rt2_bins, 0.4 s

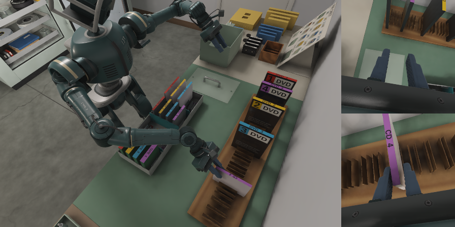R 742 -144 112, 71 1 -71, 2 -100 0, 20. L 483 351 294, 71 0 -70, 0 -100 0, 30. Base. Camera 795 -466 892, -39 47 -79, 82 57 -7

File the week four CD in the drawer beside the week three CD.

0 128 128 128 128 128 128 255 128 128 128 128 128 128 186 128 128 128
